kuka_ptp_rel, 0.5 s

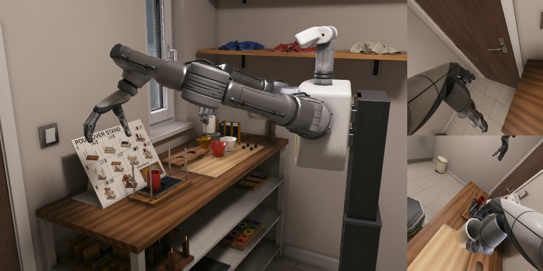R joints 47 70 -24 109 108 -82 -31, 583 -306 1125, -1 -1 -100, 21 98 -1, 49, tips 13 18 134, 26 83 135, 7 83 135, -11 47 60. L joints 98 78 -81 86 -107 87 -107, 677 408 1229, 0 0 -100, -71 -71 0, 104, tips 9 10 133, 25 -112 135, 7 -113 135, -11 -113 131. Torso joints 781. Base. Camera -7 1433 1564, 32 -91 -27, -94 -33 -1

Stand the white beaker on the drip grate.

R: PTP_REL {A1 10.68, A2 -13.40, A3 -8.57, A4 -3.10, A5 -9.60, A6 0.53, A7 10.14}
R: GRIP(34.5)
R: SET_thumb({thumb_x -1.2, thumb_y 0.2, thumb_z 0.3})
L: PTP_REL {A1 0.03, A2 0.06, A3 0.01, A4 0.11, A5 0.00, A6 0.04, A7 0.05}
